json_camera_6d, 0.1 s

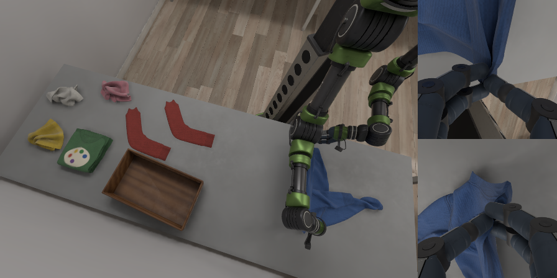R 413 369 832, 23 39 89, -93 -18 31, 0, tips 0 -3 143, 12 6 146, -12 8 147. L 533 -3 967, -41 19 89, -87 -38 -32, 0, tips 0 5 144, 12 -7 147, -12 -4 146. Base. Camera 1835, 1 -34 -94
{"right": {"position": [0.413, 0.369, 0.832], "rotation": [-0.280, 0.902, -0.329, -0.933, -0.175, 0.313], "gripper": 0.000, "thumb": [0.000, -0.003, 0.143], "index": [0.012, 0.006, 0.146], "middle": [-0.012, 0.008, 0.147]}, "left": {"position": [0.533, -0.003, 0.967], "rotation": [-0.283, 0.903, -0.322, -0.866, -0.385, -0.319], "gripper": 0.000, "thumb": [0.000, 0.005, 0.144], "index": [0.012, -0.007, 0.147], "middle": [-0.012, -0.004, 0.146]}, "base": [0.000, 0.000, 0.000]}

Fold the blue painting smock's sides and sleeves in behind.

{"right": {"position": [0.391, 0.370, 0.853], "rotation": [-0.280, 0.903, -0.327, -0.941, -0.191, 0.279], "gripper": 0.000, "thumb": [0.000, 0.018, 0.130], "index": [0.012, -0.013, 0.136], "middle": [-0.012, -0.012, 0.136]}, "left": {"position": [0.511, -0.003, 0.989], "rotation": [-0.283, 0.901, -0.329, -0.889, -0.374, -0.262], "gripper": 0.001, "thumb": [0.000, -0.018, 0.130], "index": [0.012, 0.014, 0.135], "middle": [-0.012, 0.014, 0.135]}, "base": [0.000, 0.000, 0.000]}
